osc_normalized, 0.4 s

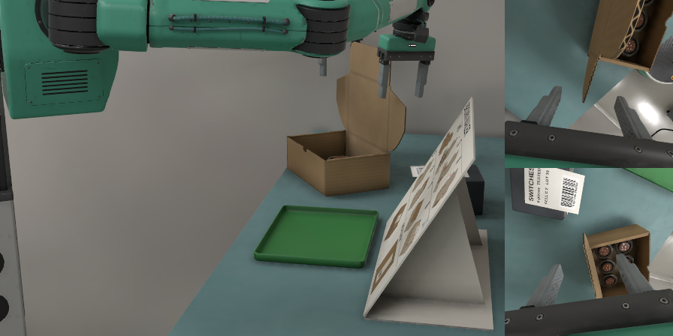R 758 -107 1110, -5 9 -99, -100 5 6, 75. L 756 207 1105, -4 -11 -99, -100 -5 5, 74. Base. Camera -114 -1681 1475, 31 91 -29, 95 -33 -2

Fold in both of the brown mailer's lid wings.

[-0.035, 0.033, -0.159, 0.001, -0.049, -0.029, 0.41, -0.045, -0.014, -0.162, -0.001, -0.032, 0.027, 0.40, 0.000, 0.000, 0.000]
